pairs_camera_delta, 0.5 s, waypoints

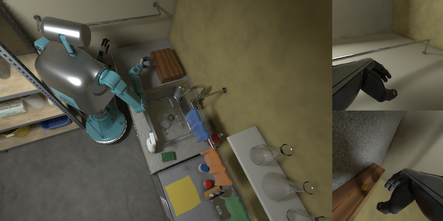R -131 -417 1425, 85 -16 50, -36 -87 33, 45, tips 15 16 125, 21 77 125, 4 77 126. L -487 -565 1366, 24 -82 51, -18 48 86, 34, tips 15 -22 124, 21 -71 126, 4 -71 126. Base. Camera 1278, 15 -39 -91

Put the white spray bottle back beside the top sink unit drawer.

R: position x=+8 y=-20 z=-47 rotation rx=+0.1 ry=+0.2 rz=-0.1 grip=+1 thumb thumb_x=+0 thumb_y=+0 thumb_z=+0 index index_x=+0 index_y=+0 index_z=+0 middle middle_x=+0 middle_y=+0 middle_z=+0 | L: position x=+0 y=+0 z=+0 rotation rx=-0.1 ry=-0.1 rz=+0.0 grip=-1 thumb thumb_x=+0 thumb_y=+0 thumb_z=+0 index index_x=+0 index_y=+0 index_z=+0 middle middle_x=+0 middle_y=+1 middle_z=+0 | base forward=+0 left=+0 turn_left=+0.0
